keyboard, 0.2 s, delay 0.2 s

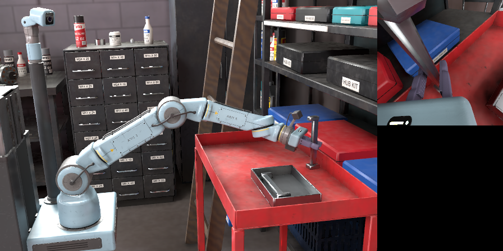R 407 461 1276, 83 24 -51, -53 -1 -85, 24. Base. Camera 1349, -1 28 96, 100 4 0

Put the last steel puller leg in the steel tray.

> d2 f1 w1 q8 x24
